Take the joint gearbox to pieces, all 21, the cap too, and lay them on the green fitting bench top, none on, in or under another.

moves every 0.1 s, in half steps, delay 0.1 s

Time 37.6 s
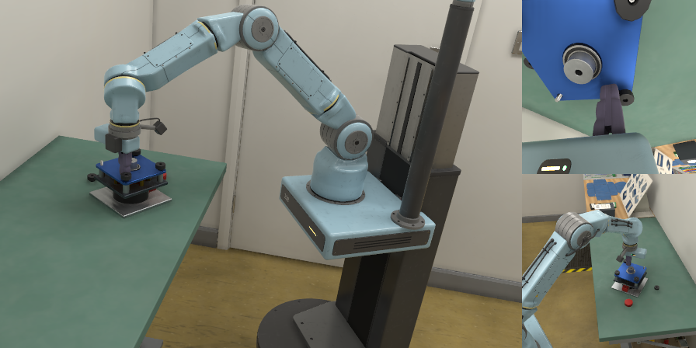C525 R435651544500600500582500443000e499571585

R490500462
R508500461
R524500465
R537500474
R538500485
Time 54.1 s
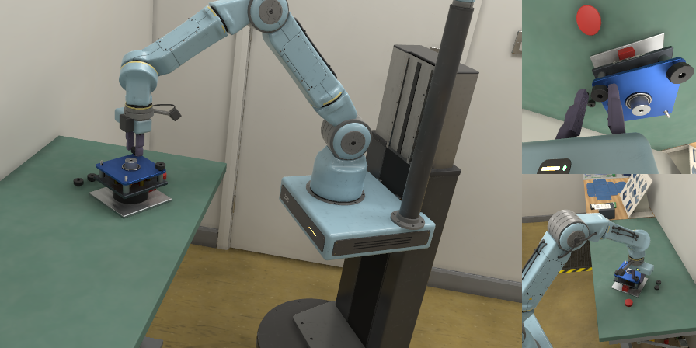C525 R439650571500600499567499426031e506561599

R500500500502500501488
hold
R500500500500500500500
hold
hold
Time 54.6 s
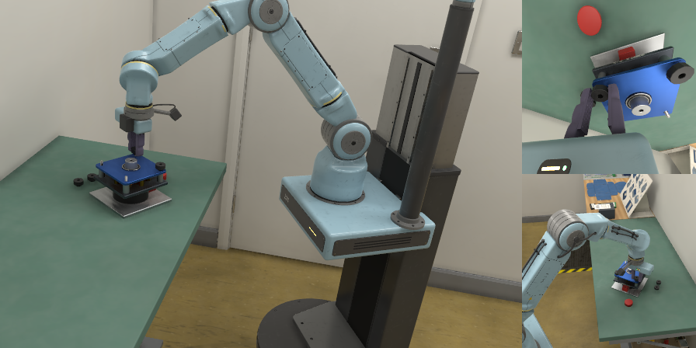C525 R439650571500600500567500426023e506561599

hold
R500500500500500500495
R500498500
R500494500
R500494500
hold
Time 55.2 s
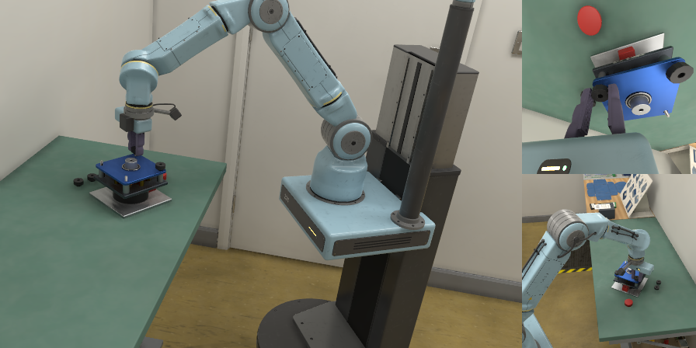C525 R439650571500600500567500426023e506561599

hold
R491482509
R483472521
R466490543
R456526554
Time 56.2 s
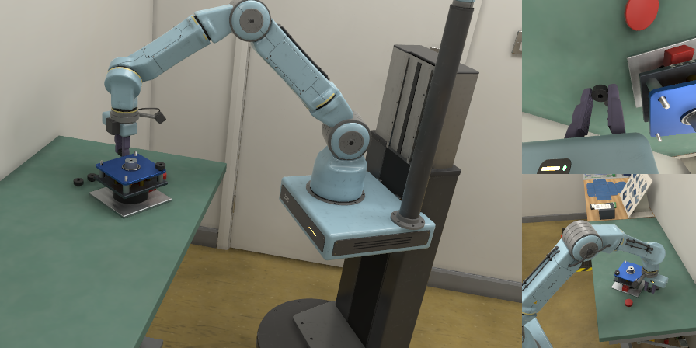C525 R427663585500600500567500426023e494571604

R499546502
R500528500
R501512498
R500504500
R500504500500500500510
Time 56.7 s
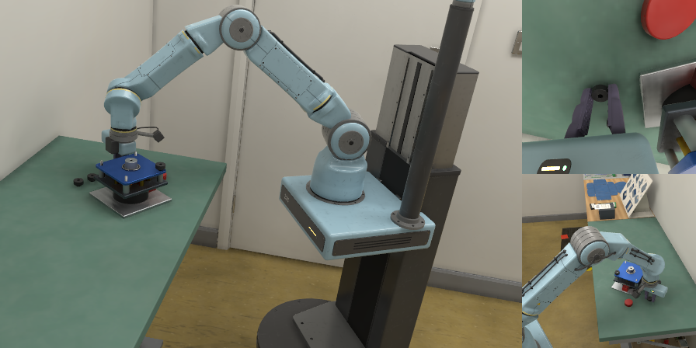C525 R427672586500600500567500426023e492574604

R500504500500500500509
hold
hold
hold
hold
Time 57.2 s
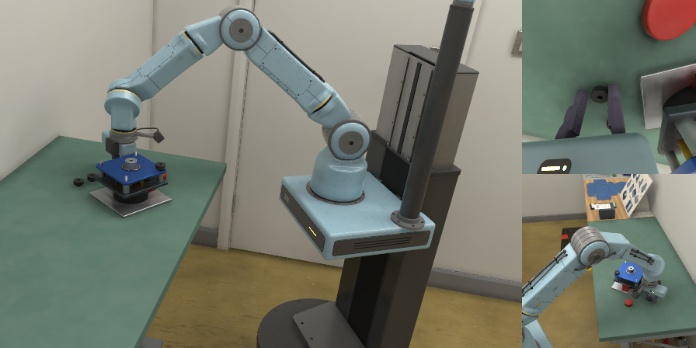C525 R427673586500600500567500426032e491574604

R502498496
R504492495
R504466495
R504436495500502500500
R511412486500510500500
R522404473501520498500
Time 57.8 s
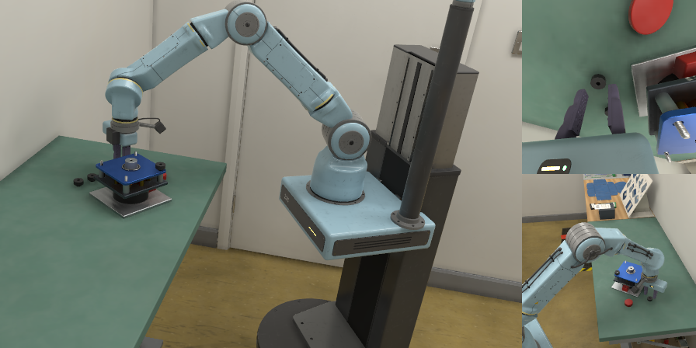C525 R429660584500600500564500423032e497568603

R537410456500526500500
R550424442500530500500
R562446432501532498500
R567464421501532498500
R571486419500528500500
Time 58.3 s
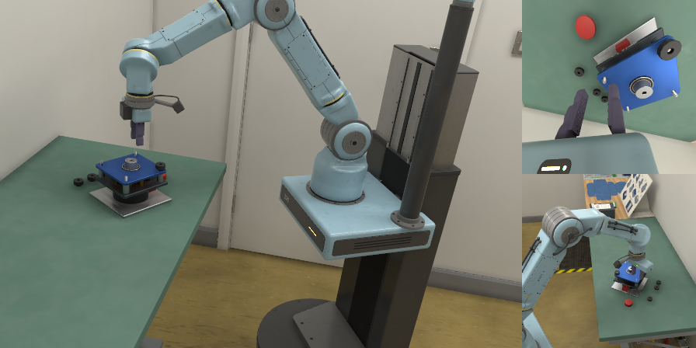C525 R443642568500600500541500409032e512557595

R567504421500524500500
R555520438498516499500
R536532458498508499500
R516522481
hold
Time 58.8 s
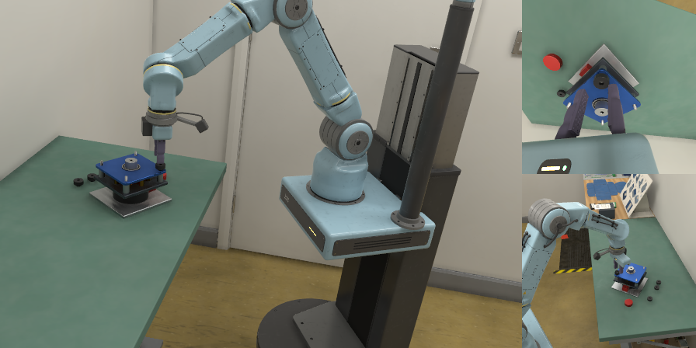C525 R455647554500600500528500404032e517555588

hold
hold
R502512501
R503522504
R501524503
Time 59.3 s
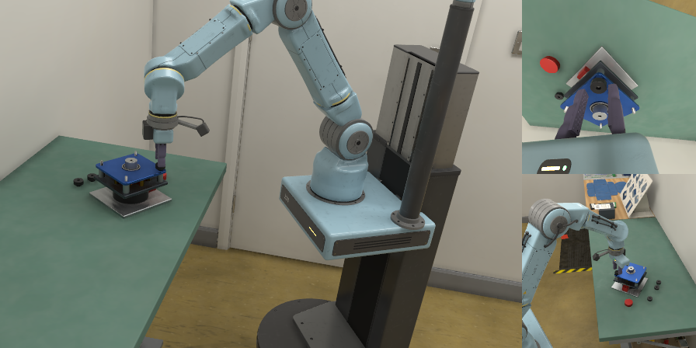C525 R456649554500600499529499404032e517555588

R499518502
R498510504
R499504506502502501468
hold
hold
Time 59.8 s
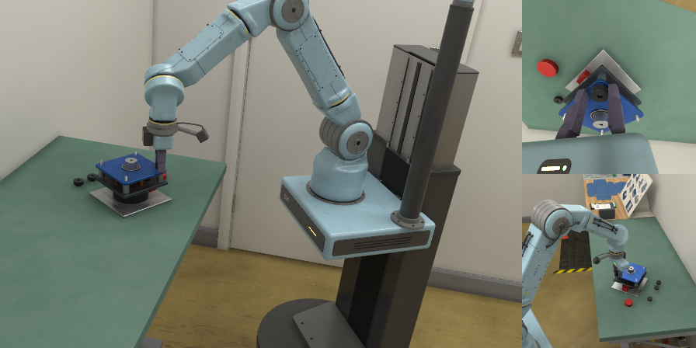C525 R456652555500600500528500404024e516556587

hold
hold
hold
R501500503500494500500
R503500504500466500500
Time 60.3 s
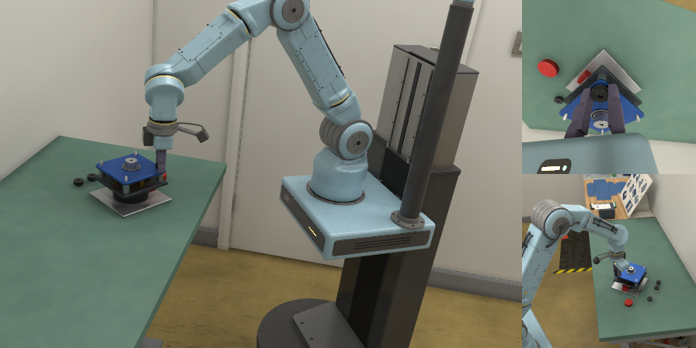C525 R456652555500600500529500404023e516556588

R506500505500436500500
R506500505501420498500
R505500507501422498510
R505500504500450500509
R500500504500480500500
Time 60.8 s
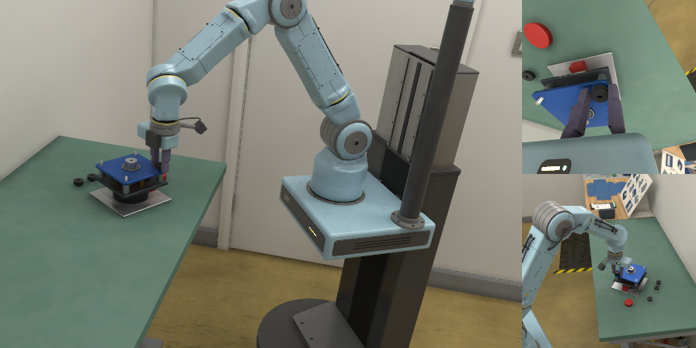C525 R457652556500600500578500437033e515556592

hold
R500500504
R514500518
R526500533
R524498527
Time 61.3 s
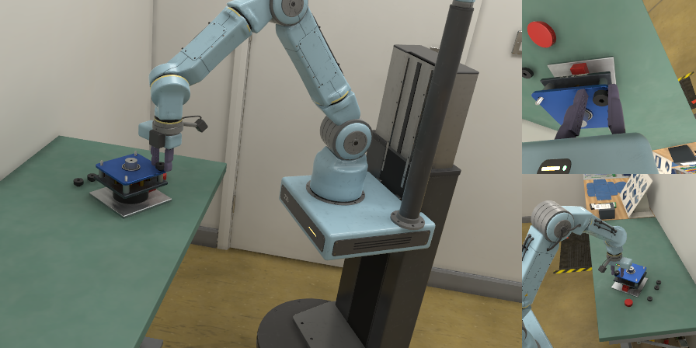C525 R460652559500600500579500438032e517554594

R512498512500500500468
R502500501
R497500496
hold
hold
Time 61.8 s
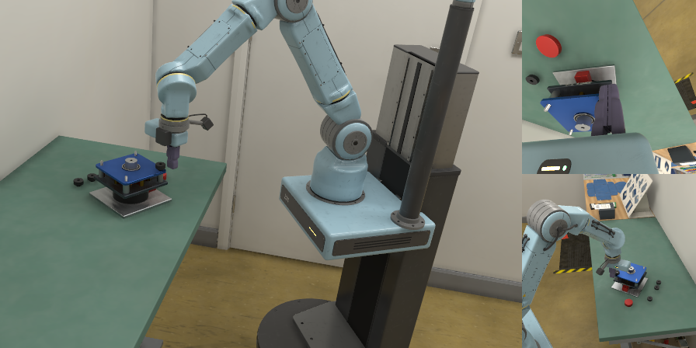C525 R461651560500600500579500438000e518553595

R498500499
hold
R498500499
R488502503
R472502507e480512510
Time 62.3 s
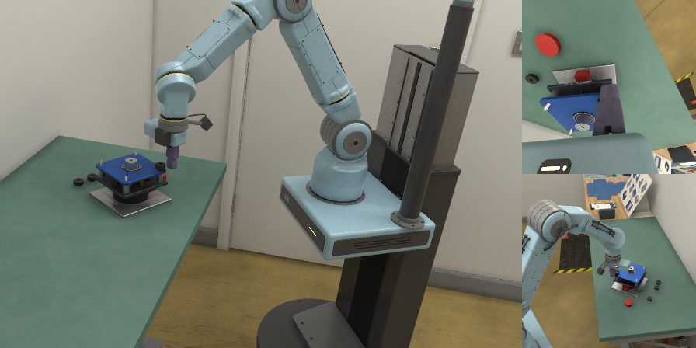C525 R460651560500600500579500438000e517553595

R465502512e477514511
R465500512
R465500499
R467500482
R474500467
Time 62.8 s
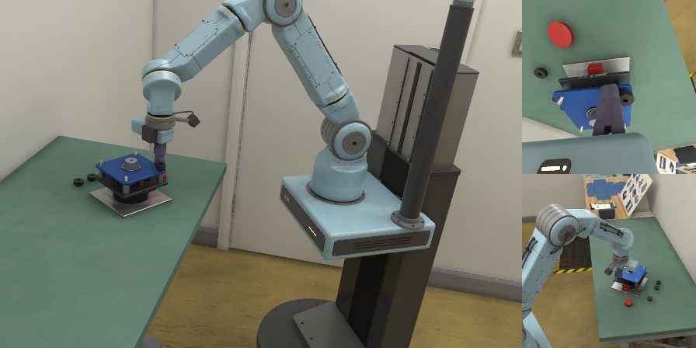C525 R451652562500600500579500438000e511557596

R487500463
R504500464
R522500464
R534500472
R537500483
